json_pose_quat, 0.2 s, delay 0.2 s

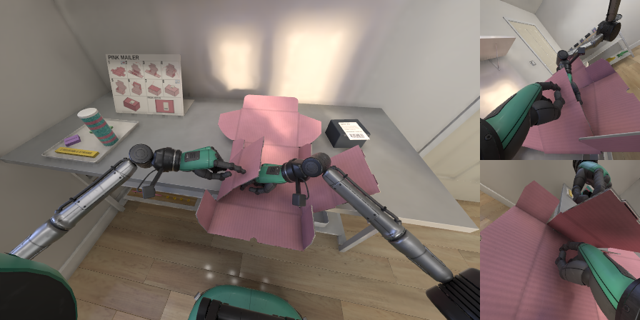R 455 10 782, 2 12 -99, 21 97 13, 0, tips 33 78 94, 28 110 121, 5 40 64, -9 37 59, -22 38 54. L 432 122 874, 17 -51 -84, -26 80 -54, 0, tips 33 -78 95, 29 -111 121, 5 -40 64, -10 -37 59, -22 -38 55. Base. Head 10 38. Camera 153 15 1264, 67 14 -73, 17 -98 -3
{"right": {"position": [0.455, 0.010, 0.782], "rotation": [0.005, 0.107, 0.992, 0.062], "gripper": 0.000, "thumb": [0.033, 0.078, 0.094], "index": [0.028, 0.110, 0.121], "middle": [0.005, 0.040, 0.064], "ring": [-0.009, 0.037, 0.059], "little": [-0.022, 0.038, 0.054]}, "left": {"position": [0.432, 0.122, 0.874], "rotation": [0.047, -0.152, 0.948, -0.275], "gripper": 0.000, "thumb": [0.033, -0.078, 0.095], "index": [0.029, -0.111, 0.121], "middle": [0.005, -0.040, 0.064], "ring": [-0.010, -0.037, 0.059], "little": [-0.022, -0.038, 0.055]}, "base": [0.000, 0.000, 0.000], "head": [0.176, 0.662]}

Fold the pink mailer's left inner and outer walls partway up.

{"right": {"position": [0.455, 0.010, 0.779], "rotation": [0.004, 0.107, 0.993, 0.056], "thumb": [0.033, 0.078, 0.095], "index": [0.030, 0.106, 0.122], "little": [-0.021, 0.038, 0.054]}, "left": {"position": [0.426, 0.207, 0.878], "rotation": [0.106, -0.230, 0.889, -0.381], "index": [0.029, -0.110, 0.121], "ring": [-0.010, -0.038, 0.059], "little": [-0.022, -0.037, 0.055]}}
